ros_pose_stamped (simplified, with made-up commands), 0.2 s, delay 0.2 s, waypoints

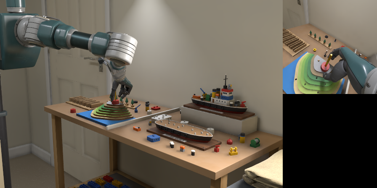R 477 -134 904, -6 34 -94, 98 18 0, 56, tips 15 12 124, 24 81 126, 6 85 125, -10 41 61, -21 39 55. Base. Camera -616 -1377 1279, 70 68 -21, 70 -71 0
pose: {position: {x: 0.4770, y: -0.1338, z: 0.9040}, orientation: {x: -0.629, y: -0.757, z: -0.115, w: 0.135}}
gripper: {position: 0.0563}
thumb: {thumb_x: 0.0148, thumb_y: 0.0118, thumb_z: 0.1242}
index: {index_x: 0.0239, index_y: 0.0813, index_z: 0.1257}
middle: {middle_x: 0.0060, middle_y: 0.0849, middle_z: 0.1250}
ring: {ring_x: -0.0100, ring_y: 0.0414, ring_z: 0.0606}
little: {little_x: -0.0214, little_y: 0.0392, little_z: 0.0554}
base: {forward: 0.0000, left: 0.0000, turn_left: 0.000}

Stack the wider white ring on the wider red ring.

pose: {position: {x: 0.4949, y: -0.2310, z: 0.9188}, orientation: {x: -0.716, y: -0.679, z: -0.114, w: 0.116}}
gripper: {position: 0.0558}
thumb: {thumb_x: 0.0149, thumb_y: 0.0108, thumb_z: 0.1242}
index: {index_x: 0.0239, index_y: 0.0812, index_z: 0.1256}
middle: {middle_x: 0.0056, middle_y: 0.0823, middle_z: 0.1251}
ring: {ring_x: -0.0099, ring_y: 0.0407, ring_z: 0.0658}
little: {little_x: -0.0214, little_y: 0.0391, little_z: 0.0584}
base: {forward: 0.0002, left: -0.0002, turn_left: 0.000}
